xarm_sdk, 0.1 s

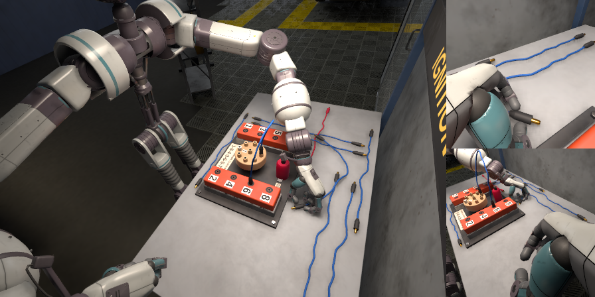R 465 -570 247, -49 34 -80, 74 64 -18, 6, tips 24 39 133, 26 77 135, 8 54 93. L 746 -109 2, -19 -41 -89, -96 26 8, 12, tips 24 -35 133, 26 -81 135, 9 -54 90. Base. Camera 799 -596 807, -43 57 -70, 87 48 -14
right.set_servo_cartesian([464.5, -570.1, 247.1, -167.2, -34.5, 123.6])
right.set_gripper_position(43)
right.move_thumb(24.4, 39.4, 133.4)
right.move_index(26.3, 77.3, 135.1)
right.move_middle(8.1, 54.4, 93.2)
left.set_servo_cartesian([746.1, -108.8, 2.0, 174.6, -26.5, -102.5])
left.set_gripper_position(82)
left.move_thumb(23.7, -35.5, 133.3)
left.move_index(25.8, -81.2, 135.3)
left.move_middle(8.8, -53.6, 90.4)
base.move(0.0, 0.0, 0.0)

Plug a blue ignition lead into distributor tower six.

right.set_servo_cartesian([464.3, -570.1, 247.0, -167.3, -34.5, 123.6])
right.set_gripper_position(42)
right.move_thumb(24.3, 39.3, 133.4)
right.move_index(26.7, 77.4, 135.1)
right.move_middle(8.0, 54.4, 93.3)
left.set_servo_cartesian([746.1, -108.9, 1.9, 174.6, -26.5, -102.5])
left.set_gripper_position(78)
left.move_thumb(23.8, -35.4, 133.4)
left.move_index(25.6, -80.7, 135.1)
left.move_middle(8.8, -53.9, 92.4)
base.move(0.0, -0.1, 0.0)
